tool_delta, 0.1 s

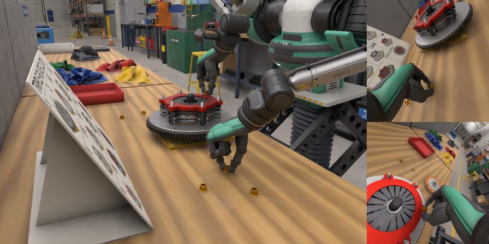R 71 222 957, 1 100 -1, -52 1 85, 9, tips 15 30 125, 16 64 126, 6 44 74, -10 40 66, -21 39 59. L 97 327 644, 0 100 1, 80 1 -60, 1, tips 15 -36 124, 16 -58 125, 7 -45 63, -10 -43 56, -22 -42 51. Base. Camera 342, 0 32 95, 100 1 0

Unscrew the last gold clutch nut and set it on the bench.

R500500500500500500498t500503500i500498500m500500500r500501500l500500500 L500500501500500500499t502489496i502511496m500500500r500500500l500500500 B500500500
